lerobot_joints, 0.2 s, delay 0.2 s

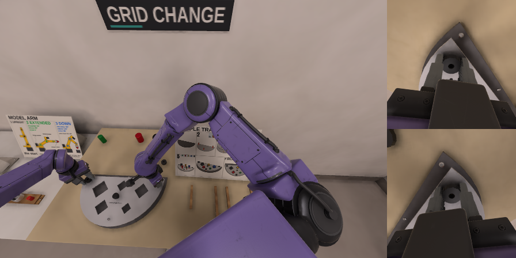R joints 113 -7 39 97 -49 -44 162, 411 16 63, 0 0 -100, -96 -29 0, 30. L joints 95 38 51 68 90 69 -165, 591 323 64, 0 0 -100, 20 -98 0, 30. Torso joints 839. Base. Camera 119 -37 733, 58 -31 -75, -47 -88 0
{"right_j1.pos": 113.3, "right_j2.pos": -7.3, "right_j3.pos": 38.6, "right_j4.pos": 96.6, "right_j5.pos": -48.8, "right_j6.pos": -43.8, "right_j7.pos": 162.2, "right_grip.pos": 32, "left_j1.pos": 94.9, "left_j2.pos": 38.5, "left_j3.pos": 51.0, "left_j4.pos": 67.8, "left_j5.pos": 90.1, "left_j6.pos": 69.2, "left_j7.pos": -164.8, "left_grip.pos": 32, "t1.pos": 839.4, "forward.pos": 0.0, "left.pos": 0.0, "turn_left.pos": 0.0}

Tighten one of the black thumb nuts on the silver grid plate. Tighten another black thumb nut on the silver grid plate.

{"right_j1.pos": 110.0, "right_j2.pos": -3.4, "right_j3.pos": 42.0, "right_j4.pos": 96.4, "right_j5.pos": -54.1, "right_j6.pos": -48.4, "right_j7.pos": 138.1, "right_grip.pos": 45, "left_j1.pos": 94.7, "left_j2.pos": 38.3, "left_j3.pos": 51.1, "left_j4.pos": 67.3, "left_j5.pos": 90.2, "left_j6.pos": 69.5, "left_j7.pos": -138.0, "left_grip.pos": 45, "t1.pos": 839.4, "forward.pos": 0.0, "left.pos": 0.0, "turn_left.pos": 0.0}
